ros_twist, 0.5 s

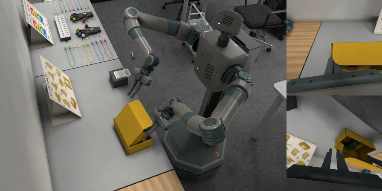R 593 -97 201, 59 13 -80, -31 95 -7, 19. L 616 167 132, 73 2 -69, 10 -99 7, 2. Base. Camera 1030 894 1427, -31 -58 -75, -90 43 4

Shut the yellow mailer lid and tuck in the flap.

right_twist: {linear: {x: 0.014, y: 0.030, z: 0.046}, angular: {x: -0.22, y: 0.28, z: 0.61}}
right_gripper: {position: 0.039}
left_twist: {linear: {x: 0.000, y: 0.000, z: 0.000}, angular: {x: 0.00, y: 0.00, z: 0.00}}
left_gripper: {position: 0.000}
cmd_vel: {linear: {x: 0.000, y: 0.000}, angular: {z: 0.000}}
